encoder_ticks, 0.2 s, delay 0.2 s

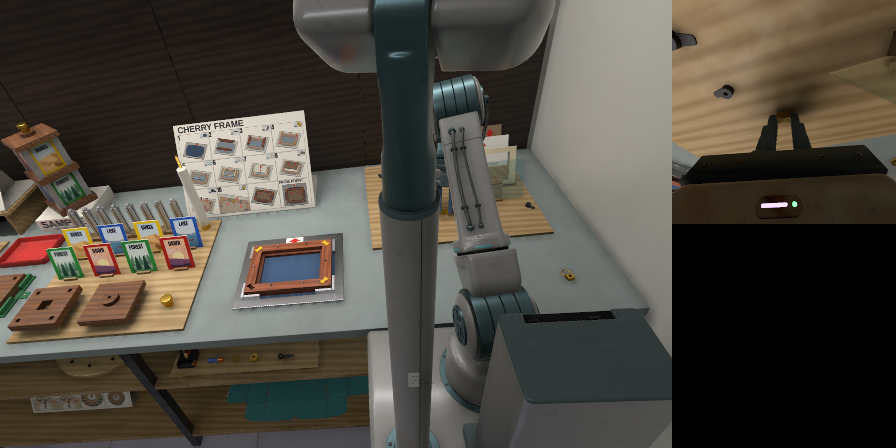R joints -6 45 -14 87 12 67 -1, 576 -15 31, -29 5 -96, -18 -98 0, 19. Torso joints 445. Base. Camera -361 178 768, 77 10 -63, 3 -99 -13
1975,2556,1892,3034,2184,2816,2036,19,445,0,0,2048

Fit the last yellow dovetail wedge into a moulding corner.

1936,2497,1891,3072,2190,2833,2093,0,445,0,0,2048
